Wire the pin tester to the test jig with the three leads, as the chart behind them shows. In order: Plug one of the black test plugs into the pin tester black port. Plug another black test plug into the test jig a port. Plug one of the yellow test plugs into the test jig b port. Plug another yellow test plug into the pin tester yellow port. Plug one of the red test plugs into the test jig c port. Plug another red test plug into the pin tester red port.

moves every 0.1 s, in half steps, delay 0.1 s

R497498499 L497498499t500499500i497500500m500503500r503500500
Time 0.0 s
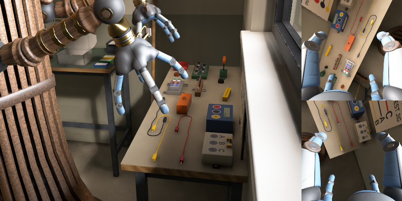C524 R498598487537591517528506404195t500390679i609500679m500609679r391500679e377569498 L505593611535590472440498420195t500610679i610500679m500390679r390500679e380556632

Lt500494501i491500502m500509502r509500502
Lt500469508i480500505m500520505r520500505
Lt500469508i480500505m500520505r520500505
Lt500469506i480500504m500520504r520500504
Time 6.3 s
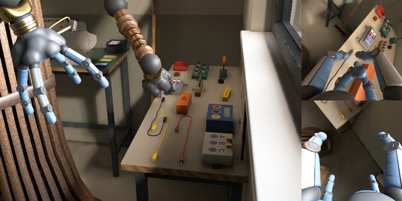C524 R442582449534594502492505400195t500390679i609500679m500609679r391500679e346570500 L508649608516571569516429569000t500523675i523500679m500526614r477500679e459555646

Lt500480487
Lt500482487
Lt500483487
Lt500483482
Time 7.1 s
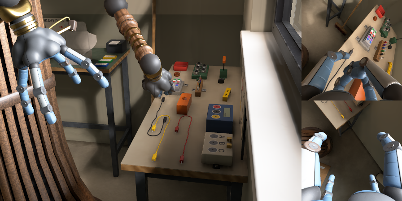C524 R442582449535594502492505400195t500390679i609500679m500609679r391500679e346570500 L508649608516571569516429569000t500481645i523500679m500524612r477500679e459555646

L507540527
L509544533498502501500t500486477
L508540531t500486476
L505532528
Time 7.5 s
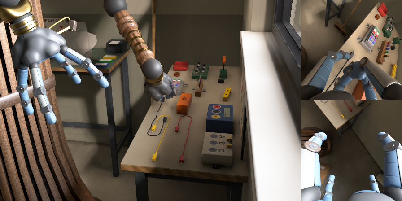C524 R442582449535594502492505400195t500390679i609500679m500609679r391500679e346570500 L509656613516571569516429569000t500480646i523500679m500523611r477500679e458555646

L503522520499500498500
L500510513
L498506507i501497501r498497501
Li503494502r497494502
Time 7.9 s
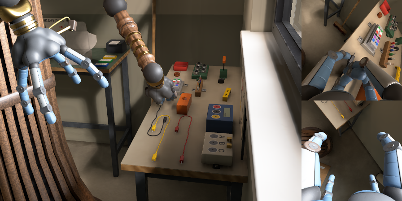C524 R442582448535594502492505400195t500390679i609500679m500609679r391500679e346570500 L510661617516571569516429569000t500480644i521502678m500523611r479502678e458555646

Li505492503r495492503
R498498501 Li507490504r494489504
L499506504t500486478i508488504r493487504
L499506504i510487505r491487504
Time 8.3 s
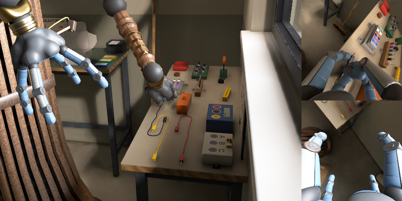C524 R442582448535594502492505400195t500390679i609500679m500609679r391500679e346570500 L510661618517570569516429569000t500480644i521501678m500523611r480501678e458555646

L497502503
L496496501
L496498499
hold
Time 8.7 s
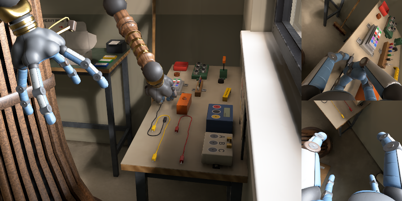C524 R442583448535594502492505400195t500390679i609500679m500609679r391500679e346570500 L510660618517570569516429569000t500480644i522496680m500523610r477496680e458554647

Li500507498r501508499
Lt500486479i503511498r501512497
Li505513499r500513497
L498496501i501504499r500504498
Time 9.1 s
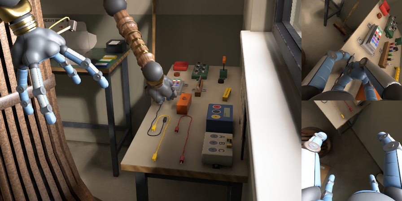C524 R442582448534594502492505400195t500390679i609500679m500609679r391500679e346570500 L510660618516571569516429569000t500480644i523504678m500523611r478504678e458554647

Li499496500r500496501
Lt500486477i497493500r500493502
hold
hold
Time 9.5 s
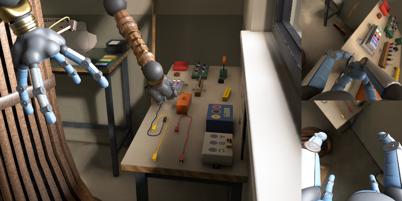C524 R442582448535594502492505400195t500390679i609500679m500609679r391500679e346570500 L510660618516571569516430569000t500480646i523502679m500523610r478502679e458554648

Li492499500r508499500
hold
Li492499500r508499499
Lt500486479i490500497r511500496
Li489500496r512500495
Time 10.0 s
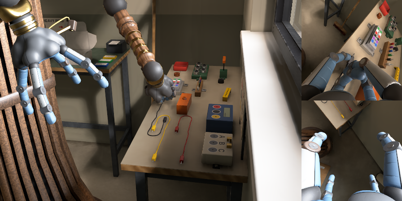C524 R442582448534594502492505400195t500390679i609500679m500609679r391500679e346570500 L510660618516571569516429569000t500480644i516500679m500523611r484500679e458554648

Li488500495r512500495
Lt500486477i487500494r513500494
hold
Lt500487480
Lr513499493
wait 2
L498508501
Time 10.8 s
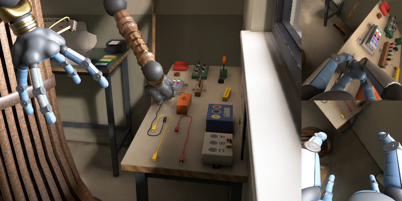C524 R442582448535594502492505400195t500390679i609500679m500609679r391500679e346570500 L510660618516571569516429569000t500479645i514500680m500523611r487500679e458554648

L498518501
L498518501
hold
L499502504i488494494r513494493
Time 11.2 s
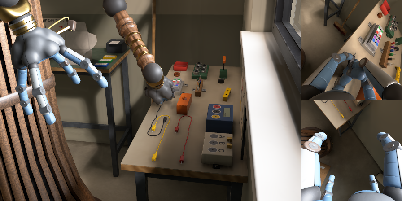C524 R442582448535594502492505400195t500390679i609500679m500609679r391500679e346570500 L510661617516570569516429569000t500480643i514505679m500523611r487505679e458555646

L499486504
L499456504497498499500
L500424500494496494500t500486478i487500493r513500493
L506408487479486482500t500486477i487503493r513502493
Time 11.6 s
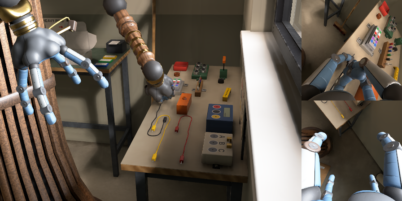C524 R442582448534594502492505400195t500390679i609500679m500609679r391500679e346570500 L510657618516571569515430569000t500480645i515499680m500523611r487499679e457554649

L516406473467476469500e467480553
L527424460462470462500e462492532
L535450446460468463500e459506509
L539472441458468463500e456516494
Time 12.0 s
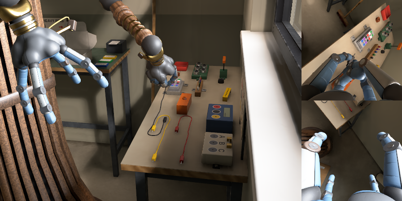C524 R442582449535594502492505400195t500390679i609500679m500609679r391500679e346570500 L514639612522580555491446583000t500479644i514502680m500523611r487501679e451550660

L540484442457468466500e454518488
L539490445455466466500e453518486
L539492445455466466500e455518485
L537492446454468469500
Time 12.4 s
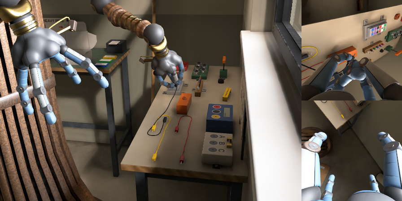C524 R442582448534594502492505400195t500390679i609500679m500609679r391500679e346570500 L524635599533588535458480589000t500479645i514502680m500523610r487501679e441554657

L534492444453468471500
L534492444451466472500
L536494444449466473500
L539494441449468475500e467514475
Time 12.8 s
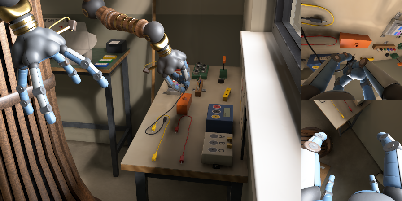C524 R442582448535594502492505400195t500390679i609500679m500609679r391500679e346570500 L533634587546588515436521574000t500479644i514503680m500523611r487501679e431558652

L541494438448470477500e473514471
L544494435446470478500e474518460
L547496432447472480500e479522450
L551504424454476484500e493524435
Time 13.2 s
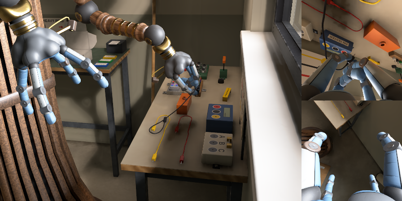C524 R442582448534594502492505400195t500390679i609500679m500609679r391500679e346570500 L544632573560580496428556542000t500479643i514503680m500523611r487501679e424562644

L554512427466482488500
L543524446480492492500
L529532467492498496500
L513524487
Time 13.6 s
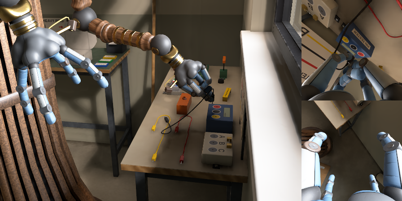C524 R442582448534594502492505400195t500390679i609500679m500609679r391500679e346570500 L556635558568572485430570516000t500479644i514503680m500523610r487501679e425567629

L503510497
L499504503
hold
hold
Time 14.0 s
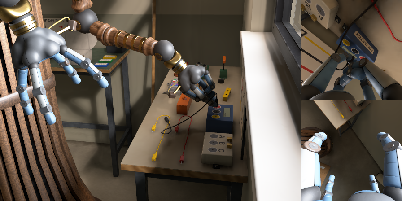C524 R442582448535594502492505400195t500390679i609500679m500609679r391500679e346570500 L558639556569571485430570515000t500479643i514503680m500523611r487501679e426568625

hold
L499502498496500499500
L499504498492500501500
L498504501490500501500
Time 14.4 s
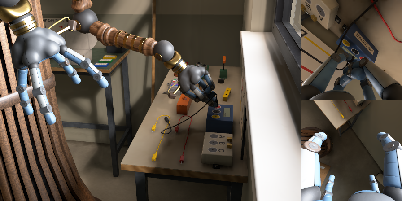C524 R442582448535594502492505400195t500390679i609500679m500609679r391500679e346570500 L558639556569571484431570514000t500479645i514503680m500523610r487501679e426568625

L498504501490500501500
L500506500492500501500
L502506499
L504504501
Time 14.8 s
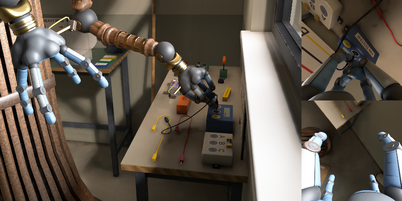C524 R442582448535594502492505400195t500390679i609500679m500609679r391500679e346570500 L559641556568570479430571509000t500479644i514503680m500523611r487501679e426567626

L503502501
L499504503
L496506501
hold
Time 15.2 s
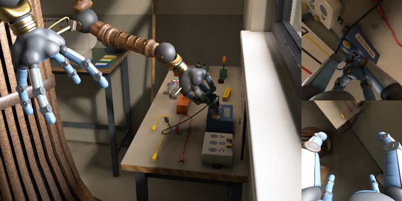C524 R442582448535594502492505400195t500390679i609500679m500609679r391500679e346570500 L559641556568570479430571509000t500479645i514502680m500523610r487500679e426567626

hold
hold
L499504503
hold
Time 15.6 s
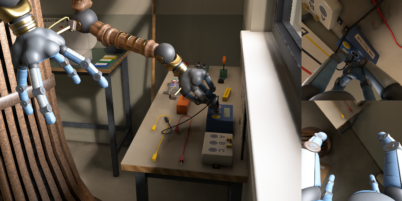C524 R442582448535594502492505400195t500390679i609500679m500609679r391500679e346570500 L559642556568570479430571509000t500479644i514502680m500523610r487500679e426567626

L499504503
hold
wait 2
L499506503
L499508503
